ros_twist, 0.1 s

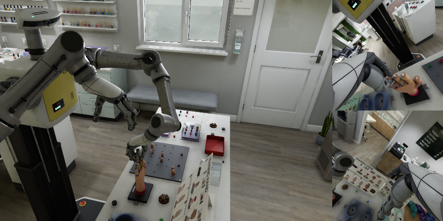R 515 -259 572, 0 0 -100, 100 0 0, 104, tips 9 -10 133, 25 112 135, 7 113 135, -11 113 131. L 495 -42 232, 0 -4 -100, 99 17 -1, 8, tips 17 -38 134, 25 -62 135, 7 -64 136, -11 -45 62. Base. Camera 811 -812 951, -20 85 -49, 97 24 1

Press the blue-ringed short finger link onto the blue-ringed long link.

right_twist: {linear: {x: 0.000, y: 0.000, z: 0.000}, angular: {x: 0.00, y: 0.00, z: 0.00}}
right_gripper: {position: 0.104}
right_thumb: {thumb_x: 0.000, thumb_y: 0.000, thumb_z: 0.000}
right_index: {index_x: 0.000, index_y: 0.000, index_z: 0.000}
right_middle: {middle_x: 0.000, middle_y: 0.000, middle_z: 0.000}
right_ring: {ring_x: 0.000, ring_y: 0.000, ring_z: 0.000}
left_twist: {linear: {x: 0.000, y: 0.000, z: 0.000}, angular: {x: 0.00, y: 0.00, z: 0.00}}
left_gripper: {position: 0.000}
left_thumb: {thumb_x: 0.000, thumb_y: 0.000, thumb_z: 0.000}
left_index: {index_x: 0.000, index_y: 0.000, index_z: 0.000}
left_middle: {middle_x: 0.000, middle_y: 0.000, middle_z: 0.000}
left_ring: {ring_x: 0.000, ring_y: 0.000, ring_z: 0.000}
cmd_vel: {linear: {x: 0.000, y: 0.000}, angular: {z: 0.00}}
